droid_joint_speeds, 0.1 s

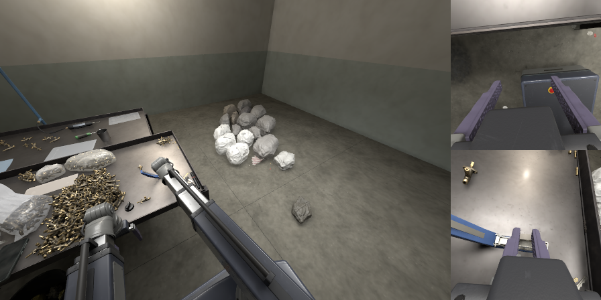R joints -14 90 90 -17 -50 15, 776 -45 748, 68 -6 -73, 5 -99 13, 18. L joints 3 2 16 0 -90 -3, 468 190 684, 0 0 -100, 0 -100 0, 80. Torso joints 432. Camera 36 -42 1396, 69 -39 -61, -49 -87 0

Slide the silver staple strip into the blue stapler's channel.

[-0.01, -0.002, -0.002, -0.01, -0.10, 0.05, 0.82, 0.00, 0.000, 0.000, 0.00, 0.00, 0.00, 0.00, 0.000]
